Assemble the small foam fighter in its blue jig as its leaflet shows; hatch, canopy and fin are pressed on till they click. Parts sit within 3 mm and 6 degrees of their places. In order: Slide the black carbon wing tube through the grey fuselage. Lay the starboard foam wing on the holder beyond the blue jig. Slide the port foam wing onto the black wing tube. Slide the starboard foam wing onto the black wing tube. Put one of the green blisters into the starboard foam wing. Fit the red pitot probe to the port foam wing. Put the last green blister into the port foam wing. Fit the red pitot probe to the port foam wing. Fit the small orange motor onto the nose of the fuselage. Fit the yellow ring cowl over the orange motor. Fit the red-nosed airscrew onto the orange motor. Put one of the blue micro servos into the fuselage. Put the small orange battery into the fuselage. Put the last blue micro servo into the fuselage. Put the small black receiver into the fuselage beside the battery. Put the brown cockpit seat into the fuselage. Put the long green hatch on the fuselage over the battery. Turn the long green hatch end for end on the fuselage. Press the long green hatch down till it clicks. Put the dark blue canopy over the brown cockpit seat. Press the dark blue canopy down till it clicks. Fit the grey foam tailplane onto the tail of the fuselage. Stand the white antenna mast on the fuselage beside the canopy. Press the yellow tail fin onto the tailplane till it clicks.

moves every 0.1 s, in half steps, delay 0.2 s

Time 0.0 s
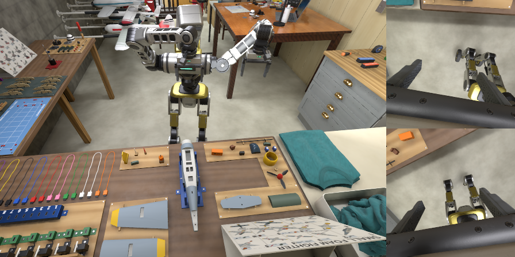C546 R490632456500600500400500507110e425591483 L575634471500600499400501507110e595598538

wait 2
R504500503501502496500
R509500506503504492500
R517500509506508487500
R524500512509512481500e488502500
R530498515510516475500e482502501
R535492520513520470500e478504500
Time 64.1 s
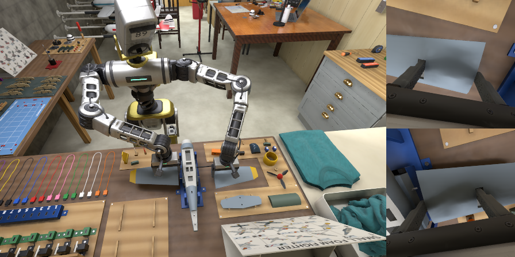C546 R465699362500600501401500489097e398623379 L533710367500600500400500490097e550621429

L516450461
L516440500
L509452544500498500500
L496476567
L484506551
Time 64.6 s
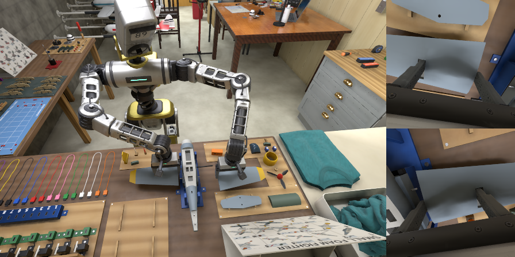C546 R465699362500600501401500489097e398623379 L537696361500600500401500490097e550616429

L478524522
L484522504
hold
hold
L500500500
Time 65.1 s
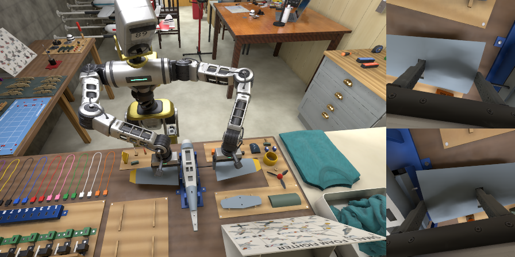C546 R465699362500600501401500489097e398623379 L533698369500600500401500489097e552617434

hold
L493500500
L486500501
L485500498
L489500498
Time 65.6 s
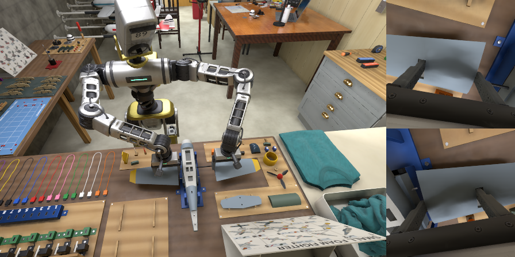C546 R465699362500600501401500489097e398623379 L532698370500600500401500489097e552617434

L489500498
L487500499
L485500498
L483500497
L483500497e494490490
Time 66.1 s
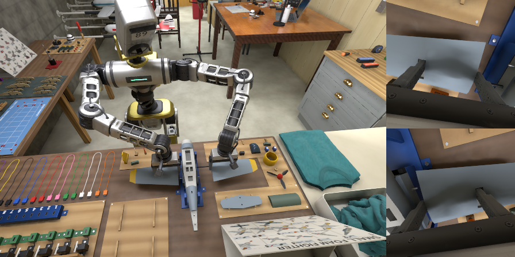C546 R465699362500600501401500489097e398623379 L528698369500600500401500489097e551617432

L487500499e494492490
L491500499
hold
hold
hold
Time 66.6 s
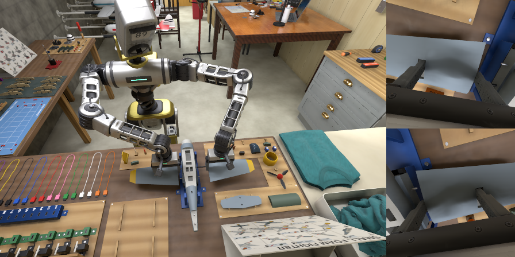C546 R465699362500600501401500489097e398623379 L525698369500600500401500489097e550616430

L484500500
L467500497
L456500495
L461500496
L476500498
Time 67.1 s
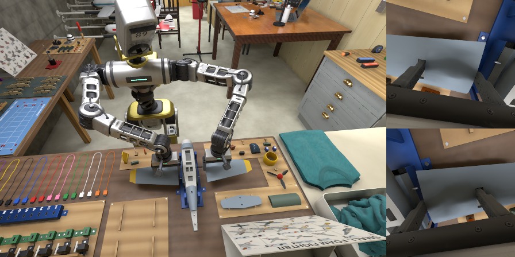C546 R465699362500600501401500489097e398623379 L520698368500600500401500489097e549616428

hold
hold
hold
R500500500499502497500 L500498500499500502500
R500500500499502495500 L500498500499500506500
R500498500501500491500 L500498500498500511500
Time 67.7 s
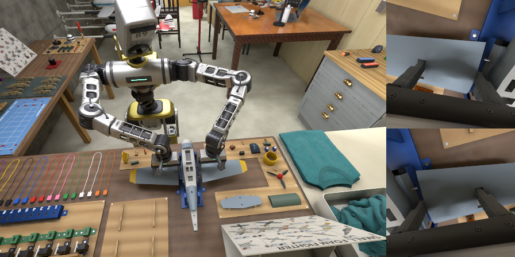C546 R465699362501600501401501489097e398623379 L516698368500600500401500489097e548616427

R499496502502500489500 L501498503498500511500
R498498511 L499498509
R496500519 L499500518501500503500
R497502526501498498500 L498502524501500503500
R496502530503498495500 L496502530501500505500
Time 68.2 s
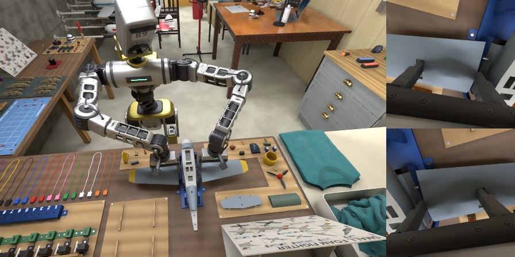C546 R465698363507600500401507490099e394622378 L516698368494600498401494489099e550616430

R496500527504500489496 L499500530502502513509
R495498520506500482500 L501500526506502522500
R493500517507500481509e457506491 L505502526508502523509
R494500515508498482500e460506493 L504502516503500518497
R500502504504500493497 L498502503501500510500
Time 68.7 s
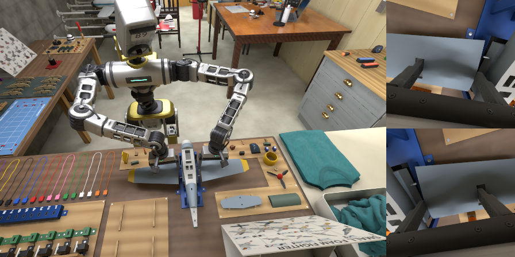C546 R464697366514599500401514490095e387622376 L517697371486599498402486490100e553617435

R509504501 L489502498501500505497
R515504502501500498497 L485502498
R520504502 L480502495
R521500500 L480502495
R522500501 L480500495
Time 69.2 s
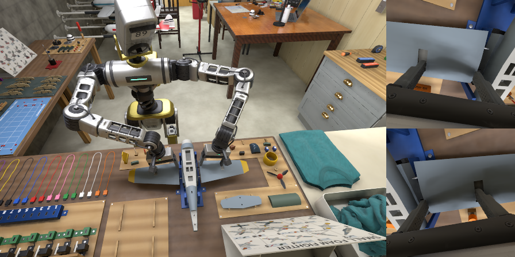C546 R464697367517599502402517490095e387622376 L516696372482598498402482489095e553618435

R516502500 L486500496
R513502501 L489500496
R510502499 L491500495
R507502500 L493502496
hold
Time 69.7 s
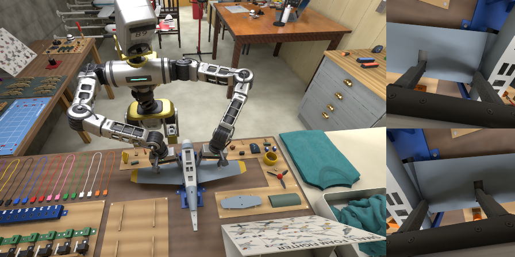C546 R468697367518598502402518490095e389623377 L513696372481598498402481489094e552617434

hold
hold
R503498499 L498498499
R498492499 L503490499498502503497
R491468499502500497500 L509468501
R485448503505500499500 L517448503500496500495
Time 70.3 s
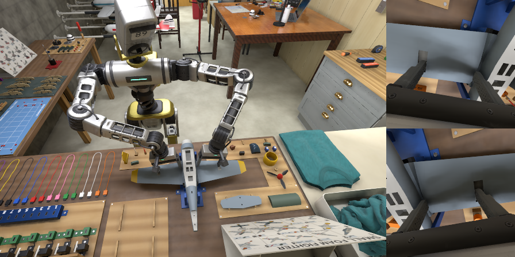C546 R468696366519598502402519490094e389622377 L513696371481598498402481489092e552617434

R485460505506500501500 L519462507
R491486504 L511488504500496500500
hold
hold
hold
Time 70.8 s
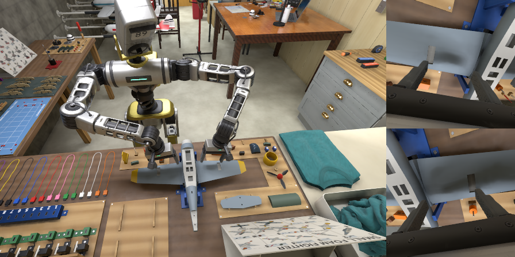C546 R465689367519598505402519490094e385619376 L517689372481598497403480487087e554616438

R480494514511498504500 L517500510501492498500
R462490529525496508500 L537498519501484498500
R455488534532496509500 L552496526503478499500
R456488532532498509500 L557498529504476498493
R456490532531498511500 L552500526504478498500
R452496535532496512486 L547500523504480498494
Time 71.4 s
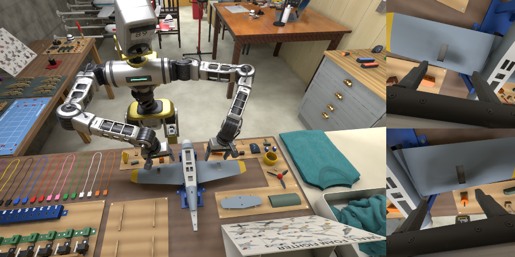C546 R457686373513596523402516491094e380621375 L525688377482598496405482474082e557617447

R451500536535496511500 L558502527502476497500
R449504535535496511467 L571508537503470495493
R451514536534496513500 L578510541505466496500
R451524536532496512479e487528502 L578512541505464496494
R450538534532496512500e488536505 L579512539505464496500
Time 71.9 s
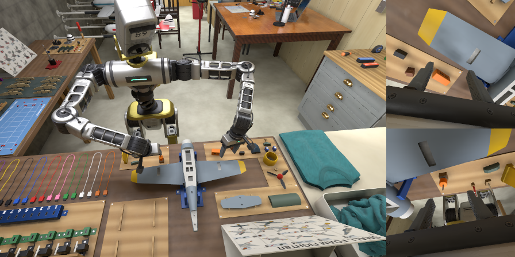C546 R444686382503586552401508492059e375627375 L541689385486599495414486452067e558620459

R451548532533496510482e494544506 L581510540505466496493
R458554529529498510500e498548508 L580510542505466496500
R468548523523498509500 L578510541503464495494
R482530515513498505500 L578510541503464495500
L581510540505466496493
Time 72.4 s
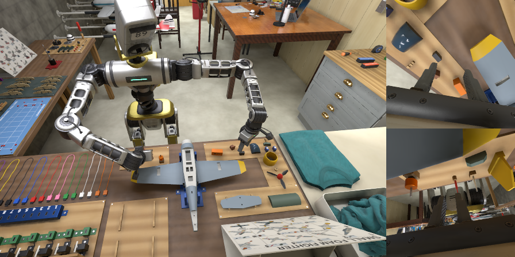C546 R432698391493567574400501490020e373638377 L563692396491599496434491426047e558622469

L580510542505466496500
L580512542506464494493
L580510542506464494500
L578510541503466495494
L578510541503466495500
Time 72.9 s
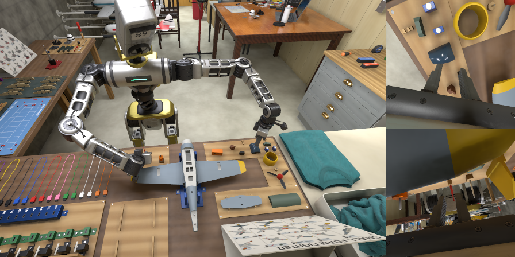C546 R430700392492564576401500490020e373640377 L585695407496600498462496408034e558623473

L575514539505466496500
L554528527504476498500
L530540515502488497500
L512530507
hold
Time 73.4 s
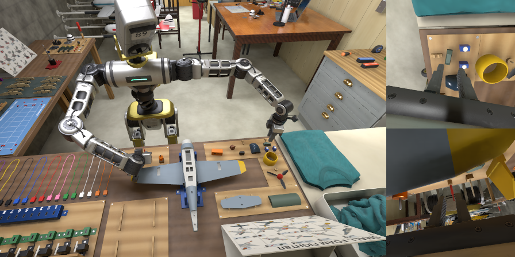C546 R431700392492564576401500490020e373640377 L602700416499600500488500401028e558623469

hold
hold
L496518500500498500500
L493536500499496502500
L495542501
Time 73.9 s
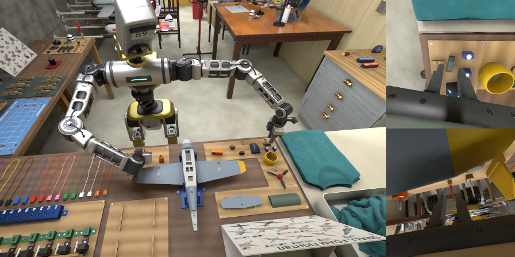C546 R430700392492564576401500490020e373640377 L603704417500600500489500401028e558623468

L497536501
L500522500
hold
L500504500498500499472
hold
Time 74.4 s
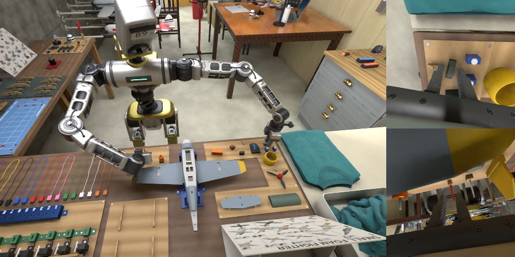C546 R430700392492564576401500490020e373639377 L602711417500600500491500400028e559624465

hold
hold
hold
hold
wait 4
L494470494500504500500
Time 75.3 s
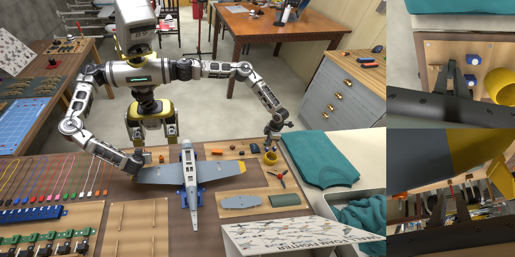C546 R430700392492564576401500490020e373640377 L602711417500600499491499400013e559624465

L485440489500508500500
L465424477500520500500
R498500499 L445424463502532501500
L436430456502536501500
L433440456502538501500
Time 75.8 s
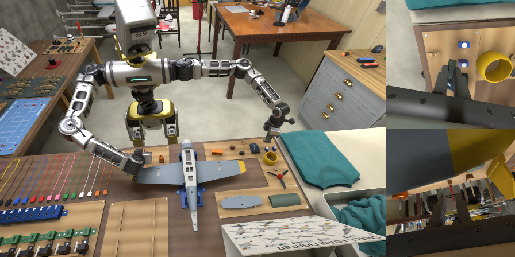C546 R430700392492564576401500489020e373640377 L595697412500600499476499403013e558623472

L435456457500540500500
L433470456500540500500
L433480456500538500500
L434488455501538503500
L434496455501538503500
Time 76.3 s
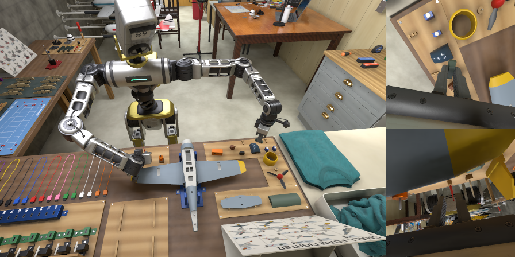C546 R430700392492564576401500489020e373640377 L577685401501600500443500418013e558622470

L433500456500538500500
L433500456500538500500
L433498456500538500500
Re500502500 L434500455499538502500e498488455
L434500455499538502500
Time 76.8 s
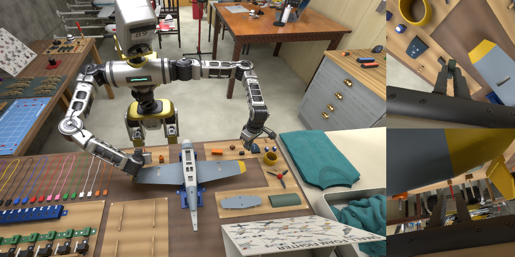C546 R430700392492564576401500489020e373640377 L559685389500600500418500443012e558621460

L434498455500538500500
L433502456500540500500
L435502457500540500500
L438504459499536502500
L454522468499526502500
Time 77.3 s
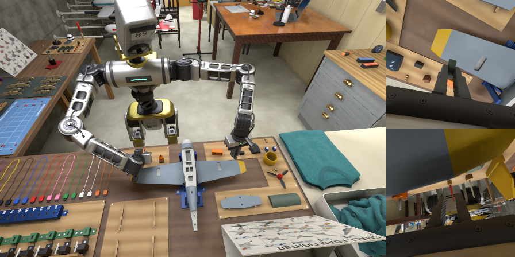C546 R430700392492564576401500489020e373640377 L539685375500600500402500480012e556619446

L473540482500514500500
L490532494500506500500
hold
hold
hold
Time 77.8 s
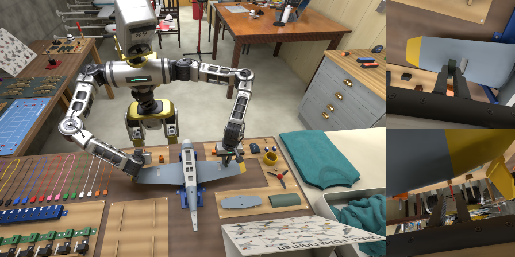C546 R430700392492564576401500489020e373640377 L534691372500600500401500490012e554620439

L483502497493500512500
L466506494486500524500
L466512494486498524500
L475514495490498517500
L488510497494500510500
